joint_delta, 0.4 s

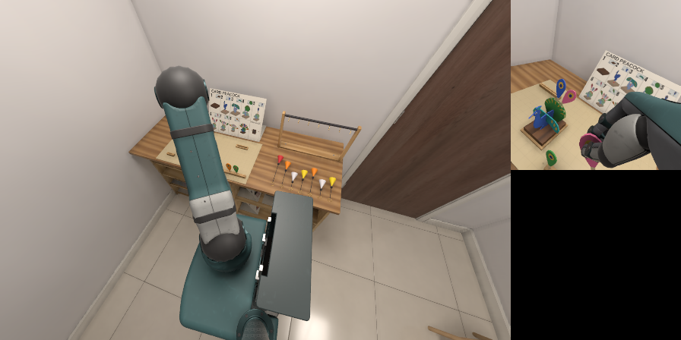R joints 61 34 117 -14 33, 364 -480 1043, 37 1 -93, 7 -100 2, 0, tips 15 40 125, 22 51 126, 4 53 125. Torso joints 776. Base. Head -78 54. Camera -45 102 1717, 12 -57 -81, -98 -21 0

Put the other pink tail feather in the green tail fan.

R500501499501500500t501514495i498490496m500495497 B622495447
